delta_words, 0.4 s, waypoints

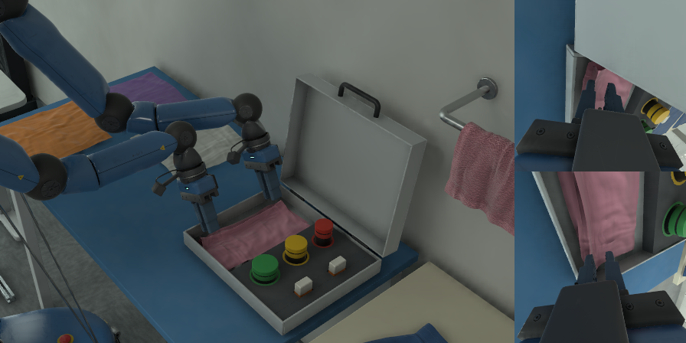R -107 1143 1272, 29 89 -35, 56 -46 -69, 18. L 42 1142 1391, 28 89 -35, 57 -45 -69, 18. Base. Camera 1198, 0 61 79, 100 0 0

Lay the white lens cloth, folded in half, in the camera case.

R left 34 up 76 away 19 tipaway 1 tipleft 1 L left 35 up 76 away 19 tipaway 1 tipleft 1 B500500500
